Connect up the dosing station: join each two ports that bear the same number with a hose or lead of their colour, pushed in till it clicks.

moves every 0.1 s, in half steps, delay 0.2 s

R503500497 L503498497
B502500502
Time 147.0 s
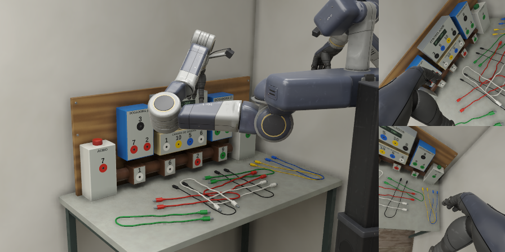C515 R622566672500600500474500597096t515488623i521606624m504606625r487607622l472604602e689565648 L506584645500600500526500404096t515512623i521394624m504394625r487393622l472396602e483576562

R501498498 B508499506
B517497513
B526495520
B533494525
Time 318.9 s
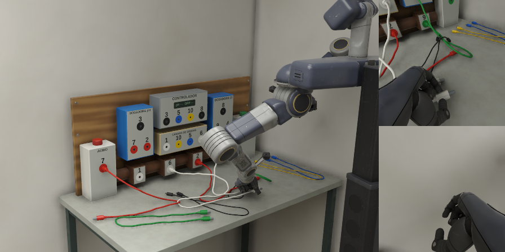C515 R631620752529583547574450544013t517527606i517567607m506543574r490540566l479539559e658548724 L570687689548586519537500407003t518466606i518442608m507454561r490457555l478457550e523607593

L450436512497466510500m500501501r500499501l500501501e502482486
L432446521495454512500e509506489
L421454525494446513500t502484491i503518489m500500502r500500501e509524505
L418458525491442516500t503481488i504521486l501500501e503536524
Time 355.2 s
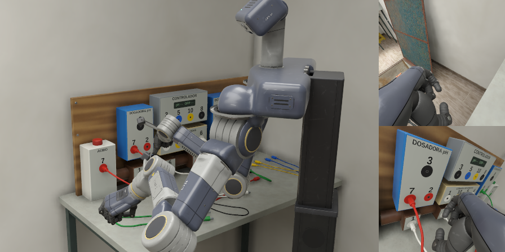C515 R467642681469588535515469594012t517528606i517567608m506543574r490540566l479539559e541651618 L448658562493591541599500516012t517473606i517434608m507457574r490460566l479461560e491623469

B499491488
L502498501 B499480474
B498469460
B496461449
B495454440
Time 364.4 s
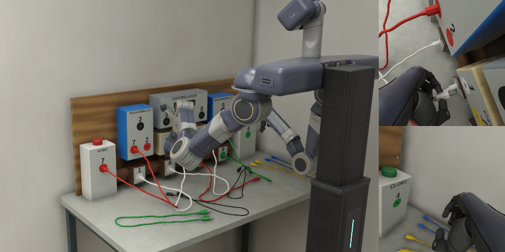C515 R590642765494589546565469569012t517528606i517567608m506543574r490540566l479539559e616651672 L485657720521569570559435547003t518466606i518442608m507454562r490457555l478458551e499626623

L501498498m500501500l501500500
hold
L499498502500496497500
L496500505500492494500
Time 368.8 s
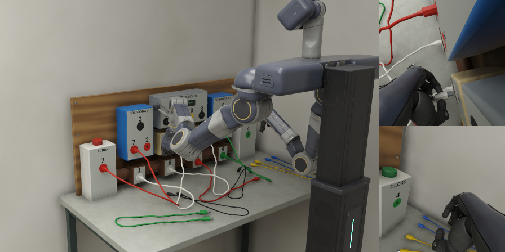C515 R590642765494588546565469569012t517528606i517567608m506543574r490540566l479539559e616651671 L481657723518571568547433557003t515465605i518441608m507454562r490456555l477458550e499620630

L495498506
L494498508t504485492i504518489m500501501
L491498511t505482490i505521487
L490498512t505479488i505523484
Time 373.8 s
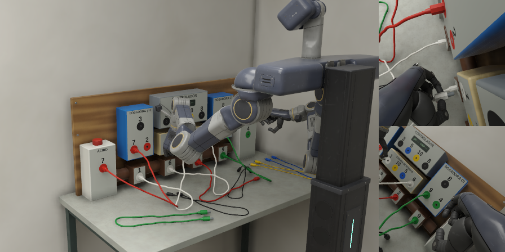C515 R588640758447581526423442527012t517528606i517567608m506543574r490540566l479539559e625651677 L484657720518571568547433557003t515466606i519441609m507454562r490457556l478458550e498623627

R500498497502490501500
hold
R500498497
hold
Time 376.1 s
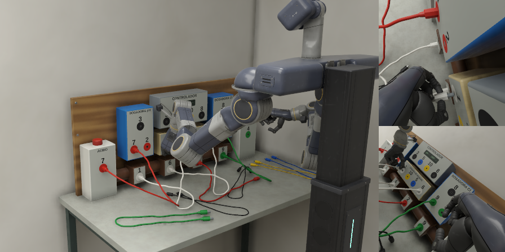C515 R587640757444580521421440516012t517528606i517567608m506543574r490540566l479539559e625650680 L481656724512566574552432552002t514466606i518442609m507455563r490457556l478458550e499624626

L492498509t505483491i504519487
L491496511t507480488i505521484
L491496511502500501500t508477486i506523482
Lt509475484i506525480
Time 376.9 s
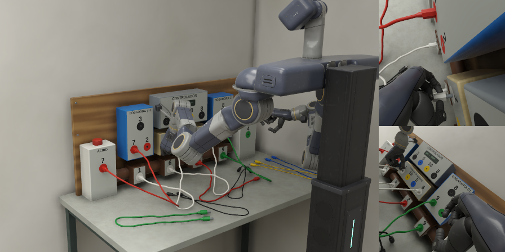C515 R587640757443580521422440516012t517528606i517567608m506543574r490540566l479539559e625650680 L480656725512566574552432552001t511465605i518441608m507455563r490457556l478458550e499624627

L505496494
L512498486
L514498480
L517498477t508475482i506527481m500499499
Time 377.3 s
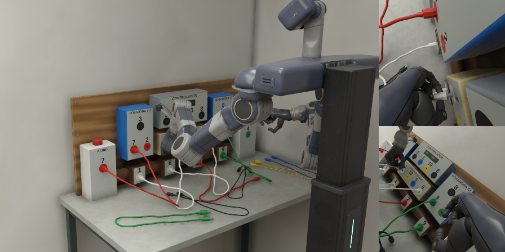C515 R587640758444580521421440516012t517528606i517567608m506543574r490540566l479539559e625650680 L481656724512565575552432551001t513464606i518441608m507455563r490457556l478458550e499625626

L515496479t507479486i505524485m500499498r499499498l500500499e497506485
L510498485t506482489i504520488l500499499
Lt505485491i504518490l500500499
Lt504486492i503516491r500500501
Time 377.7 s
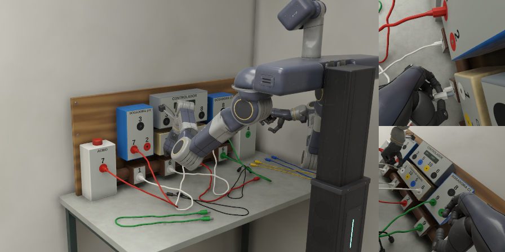C515 R587640757443580521422440516012t517528606i517567608m506543574r490540566l479539559e625650680 L484656720512565575552432551002t515465606i518441608m507454561r490456554l478457550e499627623

Lm500500501l501501501
hold
L499498502498500499500
L495498506494502495500
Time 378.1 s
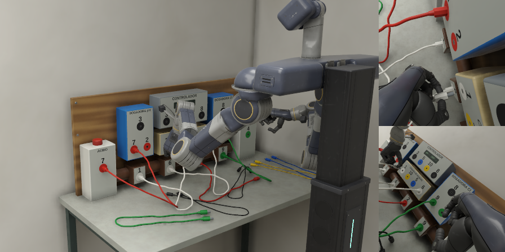C515 R587640757444580521421440516012t517528606i517567608m506543574r490540566l479539559e625650680 L484656720512566575552432552003t515466606i519441609m507454562r490456555l478458550e499627623

L492498509491502492500
L492498509491504492500
L494498508494502495500
L493498505497500497500
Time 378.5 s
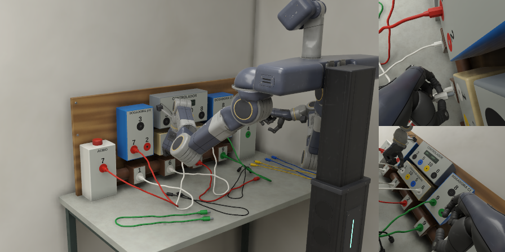C515 R587640757444580521421440516012t517528606i517567608m506543574r490540566l479539559e625650680 L482656722516569571550433554003t515466606i519441609m507454562r490456556l478458550e498623627

L497498503
L497498503
L495498503
L495498503
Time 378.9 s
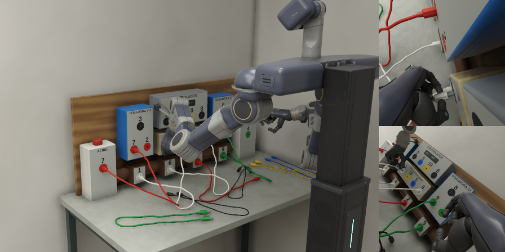C515 R587640757444580521421440516012t517528606i517567608m506543574r490540566l479539559e625650680 L481656724517570570549433555003t515466606i519441609m507454562r490456556l478458550e498621629

L496498505
L495498506t503484492i503518489m500501501r500501500
L494498508
L492496509t504481490i504521486
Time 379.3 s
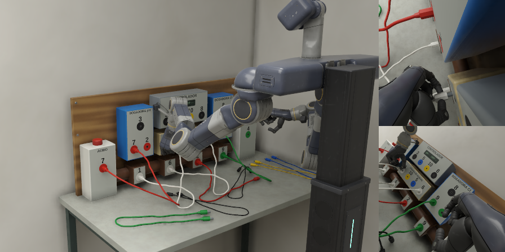C515 R587640757444580521421440516012t517528606i517567608m506543574r490540566l479539559e625650680 L480656725517570569549433556003t515465606i519441609m507454562r490456556l478458550e498620630

L492496509t505479487i504523483
Lt506476485i505525481
Lt507474482i506527478
Lt508471480i507529476
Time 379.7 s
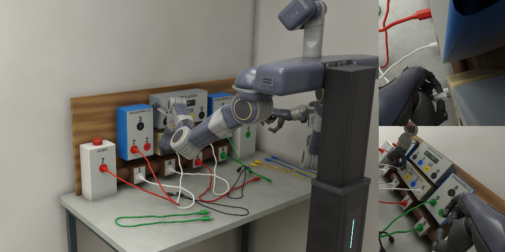C515 R587640757443580521421440516012t517528606i517567608m506543574r490540566l479539559e625650680 L479657726517570569549433556002t513465606i519441608m507455563r490457556l478458550e498619631

hold
L499496504t508472480
L496496507
L495494512500498500500
L491494516498498499500
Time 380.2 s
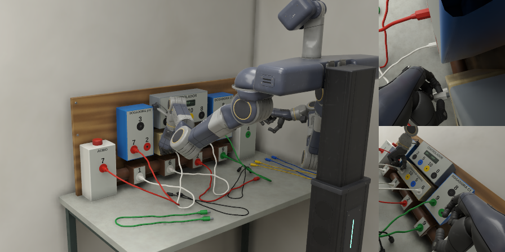C515 R587640757443580521421440516012t517528606i517567608m506543574r490540566l479539559e625650680 L479656726517570569549433556001t513464605i518441608m507455563r490457556l478458550e498619632

L490494521498498499500
L489492522501498498500
L488492524501498498500
L485492527500498500500
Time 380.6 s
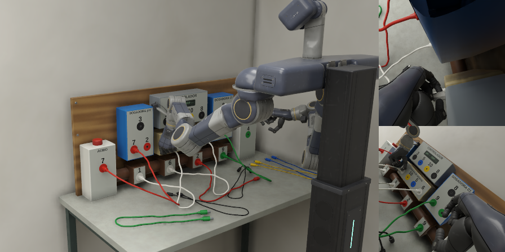C515 R587639757443580521422440516012t517528606i517567608m506543574r490540566l479539559e625650680 L479656727517571568547433558000t512462604i518439608m507455563r490457556l478458550e499617634

L489492525
L489492522
hold
hold
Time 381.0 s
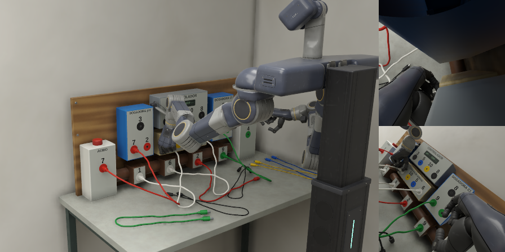C515 R587639757443580521422440516012t517528606i517567608m506543574r490540566l479539559e625650680 L478656728516572568545434560000t510461604i518438608m507455563r490457556l478458550e499615637

L490492521i507530479
L493494515t511479486i507529481m500500501r500500501l500500501
L497494510t509491495i503516492m500501505r500500503l501502503
L500496503t506506501i500501498m500501509r500502508l501502505
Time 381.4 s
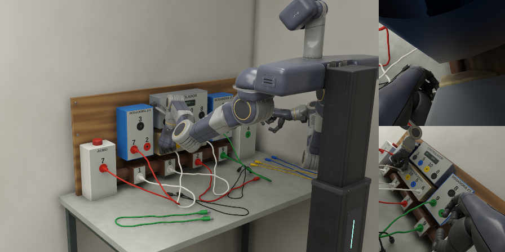C515 R587639757443580521422440516012t517528606i517567608m506543574r490540566l479539559e625650680 L478656728516571568545433559000t510461604i518438608m507455563r490457556l478458551e499615636

L504494498t505511503i499495500m499501509r500503508l501502507
L511488493t506512503i500494500m499500508r500502506
L521480481500500500500t504509502i500495500m499500507r500501503l500500504e492504488
L538466459t503505500m500499505l500500502e489514472
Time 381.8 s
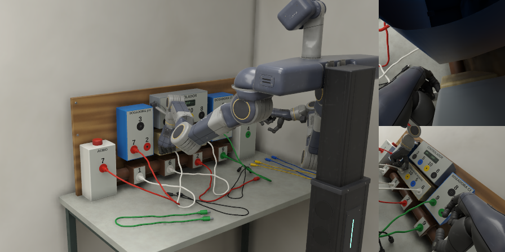C515 R587640758444580521421440516012t517528606i517567608m506543574r490540566l479539559e625650680 L478655728516571569546433558011t516471607i517433608m506456572r490460565l479461558e499617634

L552452436t500500499i500501499m500500501r500500501e491526461
L567448418t499498499i500504498e496534455
L572454409i500502500e502536454
L559466424i500502500m500500499e506528466
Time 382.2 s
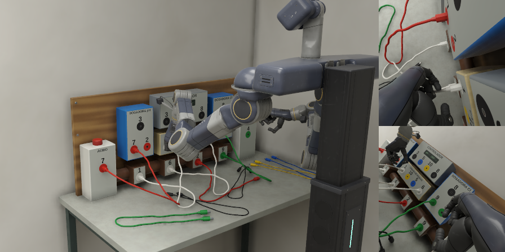C515 R587640757443580521422440516012t517528606i517567608m506543574r490540566l479539559e625650680 L489646716515571569546433558015t518474606i517432608m506456575r490460566l478461559e497622626

L539478449e504518480
L518490473
L506496490
hold
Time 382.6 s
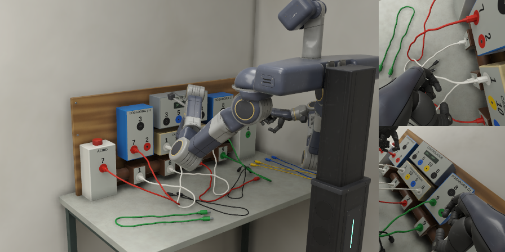C515 R587640757443580521421440516012t517528606i517567608m506543574r490540566l479539559e625650680 L498641704515571569546433558013t518473606i518433608m506456574r490460566l478461559e498627620

hold
L511504499499506502500
L521512503496512507500
L539520507494522513500
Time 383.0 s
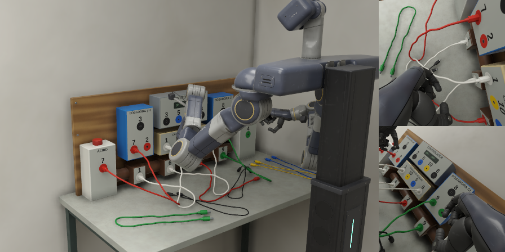C515 R587640757444580521421440516012t517528606i517567608m506543574r490540566l479539559e625650680 L498641704517571568547434558013t518473606i518433608m506456574r490460566l478461559e498627621

L553528511493532518500
L565536513493540523500
L572538514495544527500e508500512
L575540514498544527500e507500511
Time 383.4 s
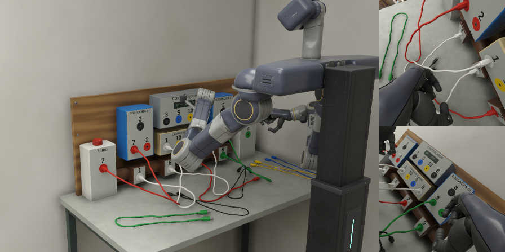C515 R587640757444580521421440516012t517528606i517567608m506543574r490540566l479539559e625650680 L509648706521577560567444548013t518473606i518433608m506456574r490460566l478461559e500628623

L575540514501546527500
L573542513504546527500
L573540513508546528500
L573542513509548526500e507504504
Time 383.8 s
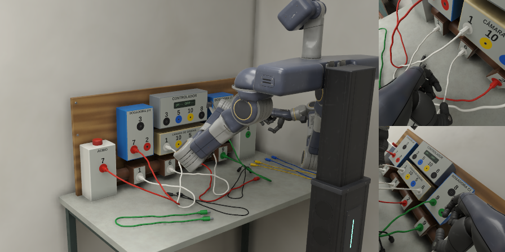C515 R587640757444580521421440516012t517528606i517567608m506543574r490540566l479539559e625650680 L526657709524582552590461521013t518473606i518433608m506456574r490460566l478461559e503629625

L575542514510550525500e505500504
L579544515512550523500e509502508
L586546516510552522500e511500515
L595548521509554521500e518496526
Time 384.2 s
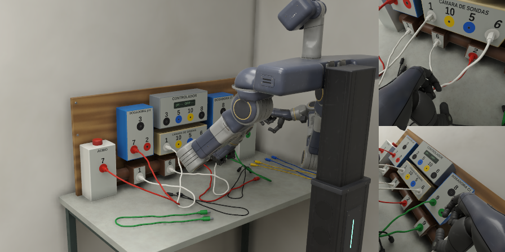C515 R587640757444580521421440516012t517528606i517567608m506543574r490540566l479539559e625650680 L543667713527583549596479483013t518473606i518433608m506456574r490460566l478461559e504630626

L598548524507554519500e523494535
L595546521507550516500e526494538
L581540519507542514500e527494533
R500498497 L556530514505530510500e522496524
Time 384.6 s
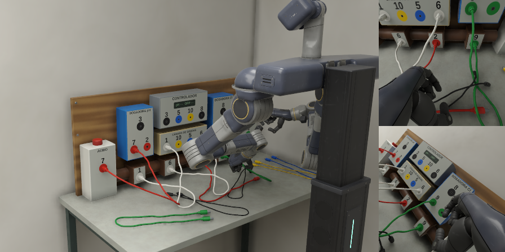C515 R587640757444580521421440516012t517528606i517567608m506543574r490540566l479539559e625650680 L564678718532585541584495446013t518473606i518433608m506456574r490460566l478461559e509629633

L533518507503518505500e514498515
L514506502502508501500
hold
hold
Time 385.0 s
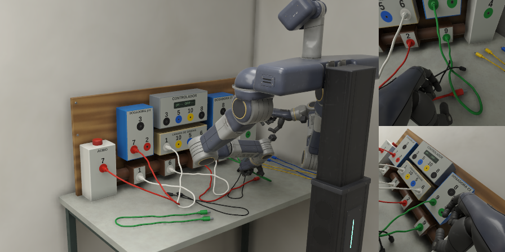C515 R587640757443580521421440516012t517528606i517567608m506543574r490540566l479539559e625650680 L573683720534586538574500433013t518473606i518433608m506456574r490460566l478461559e513628636

L498498499
hold
L499504502499500502500
L498510509497502503500
L499520520496504505500
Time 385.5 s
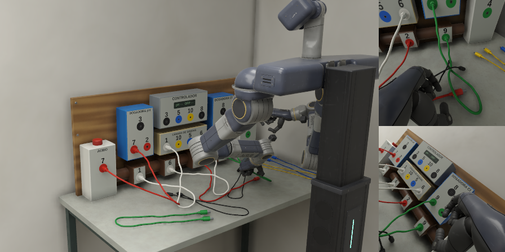C515 R587640757443580521421440516012t517528606i517567608m506543574r490540566l479539559e625650680 L573683720534586538574500433013t518473606i518433608m506456574r490460566l478461559e513628637

L499530528492504506500
L502532531492504506500
L506528526496502505500
L512524520
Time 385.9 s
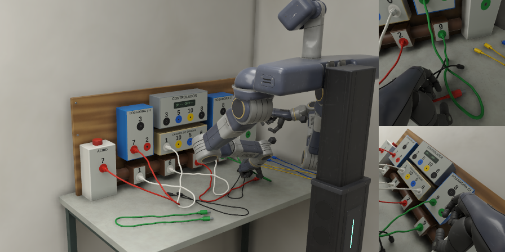C515 R587640757444580521421440516012t517528606i517567608m506543574r490540566l479539559e625650680 L573689726531589532572500431013t518473606i518433608m506456574r490460566l478461559e517627641

L514522517499500502500e529494522
L512518513t500496500i500505500e526494519
L511512509e519498511
L507508504i501505500e512500505
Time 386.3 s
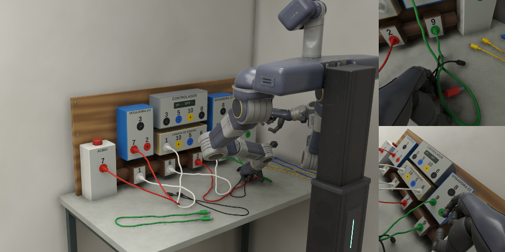C515 R587640757443580521421440516012t517528606i517567608m506543574r490540566l479539559e625650680 L575694731530590531572500430012t518472606i517434608m506456574r490460566l478461559e523626646

Lt500498500i501505500e505500504
Lt500498500i501505500
Lt500498500i500505500
Lt500497500i500505500
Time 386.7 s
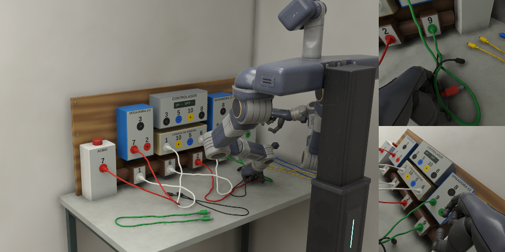C515 R587640757443580521421440516012t517528606i517567608m506543574r490540566l479539559e625650680 L576695731530590531572500430005t518468606i519440608m506456574r490460566l478461559e525626646

Lt500497500i500505500
Lt500497500i501505500
Lt500497500i501505499
Lt500496498i501506497
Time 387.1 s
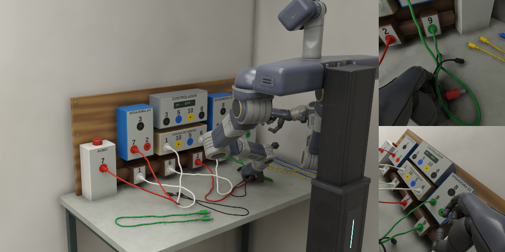C515 R587640757443580521421440516012t517528606i517567608m506543574r490540566l479539559e625650680 L576695731530590531572500430000t517465606i519445608m506456574r490460566l478461559e525626646

Lt502483490i503516488m500500497r500500497l501500498
Lt502483489i503517487m500500498r500500498
Lt501491495i502507494
Lt500503500i499494499m500500501r500500501l500500501
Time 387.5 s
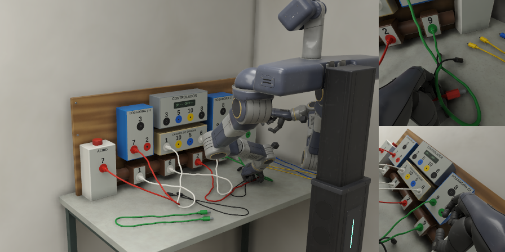C515 R587640757443580521421440516012t517528606i517567608m506543574r490540566l479539559e625650680 L576695731530590531572500430000t518463605i519447608m506456572r490460564l479461558e525626646

Lt499509502i497487500m500500502r500500502l500500502
Lt499511503i496487500m500500502
Lt499508502i497489501
Lt500504500i498493500
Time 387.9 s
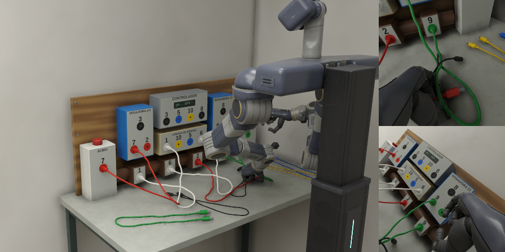C515 R587640757443580521421440516012t517528606i517567608m506543574r490540566l479539559e625650680 L576695731530590531572500430009t517470606i518436607m506456574r490460566l479461559e525626646

hold
Li499499500
hold
Lt500495498i500504498m500500499r500500499l500500499
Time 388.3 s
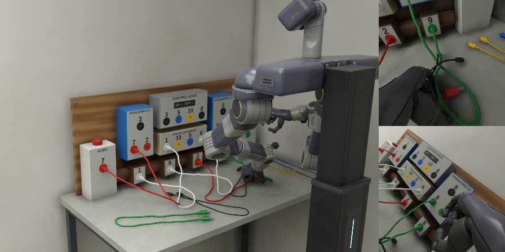C515 R587640757443580521421440516012t517528606i517567608m506543574r490540566l479539559e625650680 L576695731530590531572500430016t518473606i517429607m506456574r490460566l479461560e525626646

Lt501487495i502512495m500500497r500500497l500500497
L498496499t501487495l501500497
L498490499t501489496i502510496m500500497r500500497
L498482496t499509504i499494504m500500502r500500502l500500502
